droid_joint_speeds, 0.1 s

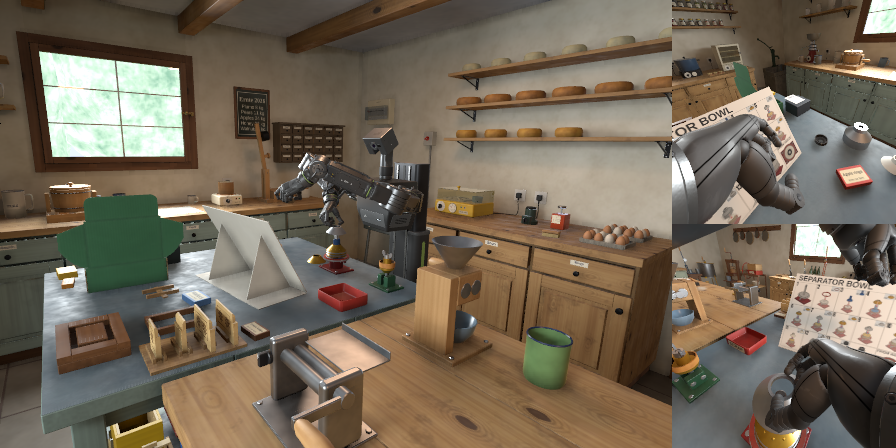R joints 119 6 -109 103 71 -33 112, 439 203 175, -19 55 -81, 94 33 0, 18, tips 14 17 91, 14 59 92, 5 37 57, -8 35 51, -18 33 46. L joints 99 43 -74 75 107 -66 30, 618 141 282, -15 -57 -81, -97 26 0, 25, tips 13 -13 90, 14 -66 91, 5 -37 62, -8 -34 55, -18 -33 50. Torso joints 598. Base. Camera 1191 1489 491, -49 -85 -20, -87 50 2

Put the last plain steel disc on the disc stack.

[-0.29, -0.04, -0.14, 0.06, -0.62, 0.00, 0.40, 0.82, 0.000, 0.000, 0.000, 0.000, 0.000, 0.000, 0.000, 0.000, 0.000, 0.000, 0.000, 0.000, 0.000, 0.000, 0.000, 0.00, 0.01, 0.00, 0.02, 0.00, 0.01, 0.01, 0.69, 0.000, 0.000, 0.000, 0.000, 0.000, 0.000, 0.000, 0.000, 0.000, 0.000, 0.000, 0.000, 0.000, 0.000, 0.000, 0.003, 0.000, 0.000, 0.00]
